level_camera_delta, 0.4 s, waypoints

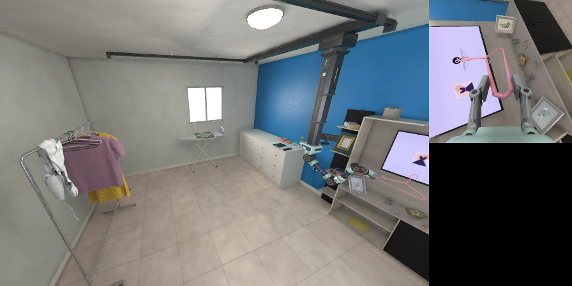R 1657 883 1226, 86 37 -35, -34 93 14, 44. Base. Camera 1938, -1 36 93, 100 2 0

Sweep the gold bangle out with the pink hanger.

R501505499500500500491 B500500500
